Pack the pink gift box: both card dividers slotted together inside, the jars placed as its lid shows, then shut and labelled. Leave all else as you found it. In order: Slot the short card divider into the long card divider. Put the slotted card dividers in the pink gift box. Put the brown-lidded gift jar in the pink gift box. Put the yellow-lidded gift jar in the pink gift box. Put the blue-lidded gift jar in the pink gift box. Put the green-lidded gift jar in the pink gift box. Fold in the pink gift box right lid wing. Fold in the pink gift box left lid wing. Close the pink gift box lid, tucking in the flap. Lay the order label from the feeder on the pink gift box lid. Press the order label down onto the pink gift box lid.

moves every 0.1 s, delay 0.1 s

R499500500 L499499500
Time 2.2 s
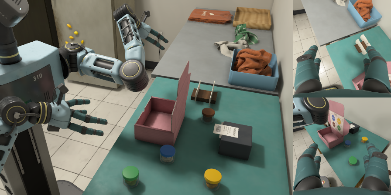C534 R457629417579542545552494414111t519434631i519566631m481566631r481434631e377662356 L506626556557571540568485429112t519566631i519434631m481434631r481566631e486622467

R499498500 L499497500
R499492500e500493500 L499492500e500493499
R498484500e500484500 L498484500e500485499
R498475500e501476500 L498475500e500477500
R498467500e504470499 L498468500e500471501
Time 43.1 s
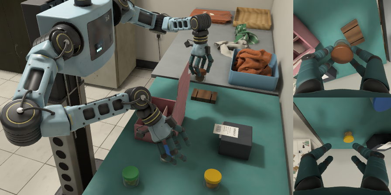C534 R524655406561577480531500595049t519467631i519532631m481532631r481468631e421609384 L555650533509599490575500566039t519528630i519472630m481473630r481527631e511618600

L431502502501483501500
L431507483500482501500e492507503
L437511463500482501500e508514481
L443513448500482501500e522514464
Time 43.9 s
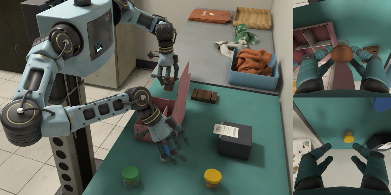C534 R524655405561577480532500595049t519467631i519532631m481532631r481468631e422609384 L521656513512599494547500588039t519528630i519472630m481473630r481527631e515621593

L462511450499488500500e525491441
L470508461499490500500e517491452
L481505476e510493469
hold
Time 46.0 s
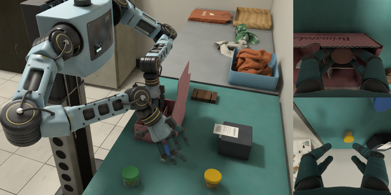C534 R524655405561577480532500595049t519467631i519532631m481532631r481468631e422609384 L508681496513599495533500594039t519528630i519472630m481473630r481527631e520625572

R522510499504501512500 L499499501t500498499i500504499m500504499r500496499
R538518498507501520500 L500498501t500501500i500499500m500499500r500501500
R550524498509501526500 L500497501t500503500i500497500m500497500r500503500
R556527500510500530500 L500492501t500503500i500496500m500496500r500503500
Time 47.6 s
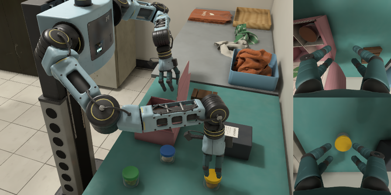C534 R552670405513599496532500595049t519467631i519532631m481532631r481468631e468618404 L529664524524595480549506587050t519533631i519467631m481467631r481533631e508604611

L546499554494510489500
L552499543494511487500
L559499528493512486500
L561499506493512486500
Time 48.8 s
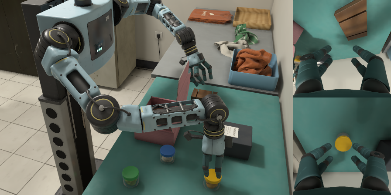C534 R552670405513599496533500595049t519467631i519532631m481532631r481468631e468618404 L565663531541582460570500572050t519533631i519467631m481467631r481533631e503599616

hold
hold
hold
L498499499
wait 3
R499507500t500495500i500506500m500506500r500494500
R499515501
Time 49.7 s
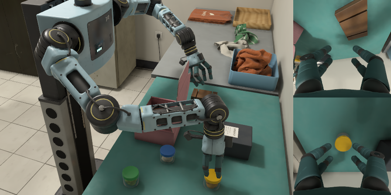C534 R552670405513599496533500595049t519467631i519532631m481532631r481468631e468618404 L564663531541582460570500572050t519533631i519467631m481467631r481533631e503599616

R499522501i500505500m500505500r500495500
R499524501 L499500499
R499523501
R499520500
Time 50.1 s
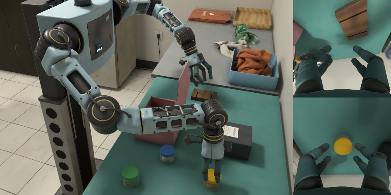C534 R552677405513599496533500595059t519462631i519538631m481538631r481462631e468620406 L564663531541582460570500572050t519533631i519467631m481467631r481533631e503599616

R499513500
hold
hold
hold
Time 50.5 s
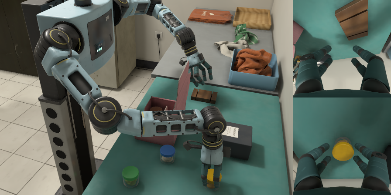C534 R552681405513599496533500595059t519462631i519538631m481538631r481462631e468621407 L564664530541582460570500572050t519533631i519467631m481467631r481533631e503599616

hold
Rt500506500i500494500m500494500r500506500
R499500500t500512500i500488500m500488500r500512500
R499501500t500512500i500488500m500488500r500512500
Rt500502500i500497500m500497500r500503500
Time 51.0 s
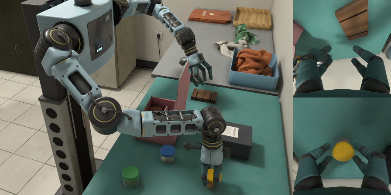C534 R552681405513599496533500595050t519467631i519534631m481534631r481466631e468621407 L564664530541582460570500572050t519533631i519467631m481467631r481533631e503599616

R498501500t500504499i500493499m500492499r500507499
Rt500508498i500487497m500486497r500513497
Rt500511498i500484496m500482496r500517496
Rt500509498
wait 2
R498487500
R496473501
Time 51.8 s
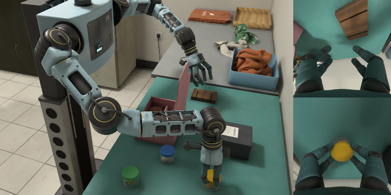C534 R552681405513599496533500595038t519473631i519527631m481528631r481472631e468621407 L564664530541582460570500572050t519533631i519467631m481467631r481533631e503599616

R488457503
R476450506
R460454510
R447462513500500500500
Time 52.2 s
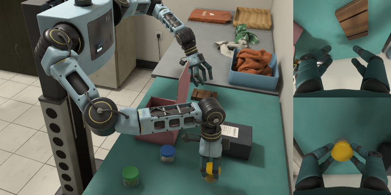C534 R548669406513599496533500595038t519473631i519527631m481528631r481472631e463619400 L565664530541582460570500572050t519533631i519467631m481467631r481533631e503599616

R437471516
R433476517e451494472
R431479518
R431480518
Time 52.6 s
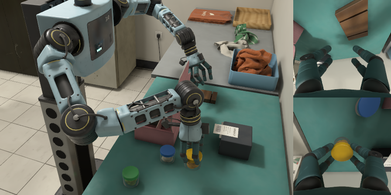C534 R530660411514599495533500594038t519473631i519527631m481528631r481472631e447618391 L564664530541582460570500572050t519533631i519467631m481467631r481533631e503599616

R431481522
R434481528
R443485541
R457489554
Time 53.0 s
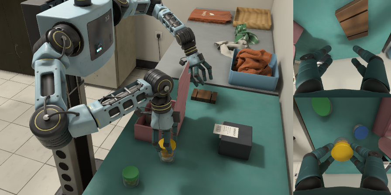C534 R509654418514599495533500594038t519473631i519527631m481528631r481472631e433613386 L564663530541582460570500572050t519533631i519467631m481467631r481533631e503599616

R480497565e526517512
R502503572e551517519
R520509575e568513526
R531511575e573507532
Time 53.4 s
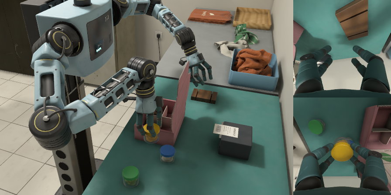C534 R502653434513599495533500594038t519473631i519527631m481528631r481472631e439617388 L564663530541582460570500572050t519533631i519467631m481467631r481533631e503599616

R534513572e571502537
R534512567e564498540
R529510556
R522508544
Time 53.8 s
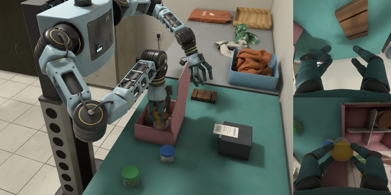C534 R512657457512599495533501594038t519473631i519527631m481528631r481472631e462619399 L565664530541582460570500572050t519533631i519467631m481467631r481533631e503599616

R513505528
hold
R502500505
hold
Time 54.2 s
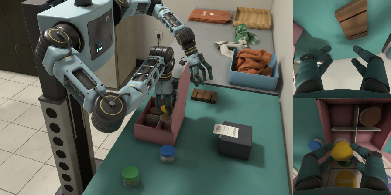C534 R518659468513599495533501594038t519473631i519527631m481528631r481472631e471619408 L565664531541582460570500572050t519533631i519467631m481467631r481533631e503599616

hold
hold
R500512500
R500524501
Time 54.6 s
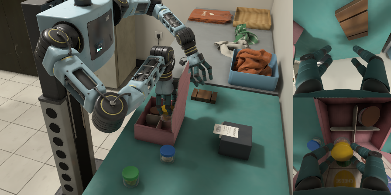C534 R519659469513599495533500595038t519473631i519527631m481528631r481472631e471619408 L564664531541582460570500572050t519533631i519467631m481467631r481533631e503599616

R500537501
R500542500
R499541500
R498537499
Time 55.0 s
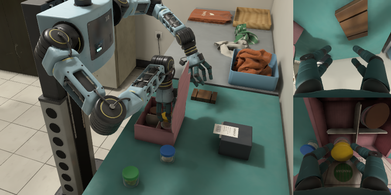C534 R519671469513599495533500594038t519473631i519527631m481528631r481472631e469623409 L565664531541582460570500572050t519533631i519467631m481467631r481533631e503599616

R498529500
R498522499
R499513500
hold
